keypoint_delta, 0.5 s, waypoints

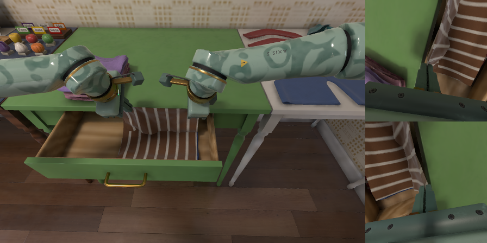R 28 375 366, -11 90 41, 2 -41 91, 2. L -169 373 369, 12 90 42, 2 42 -91, 2. Base. Head 0 50. Camera 1197, 0 77 64, 100 0 0

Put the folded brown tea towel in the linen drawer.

R500542460500506478500514472 L500542460500506480500513473 B500500500
